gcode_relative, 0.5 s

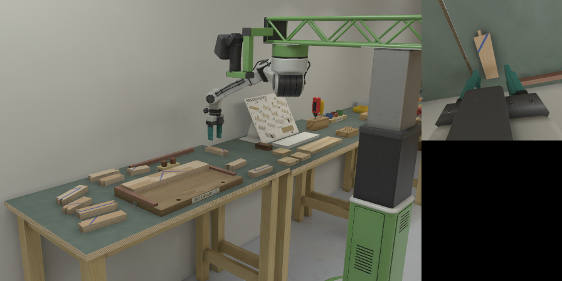R 914 -191 93, 0 1 -100, -1 100 1, 56. Base. Camera -627 1423 677, 67 -69 -26, -72 -70 1

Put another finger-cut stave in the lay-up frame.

G91 G1 X4.3 Y-5.0 Z-9.9 A0.1 B0.1 C0.6 S55.7
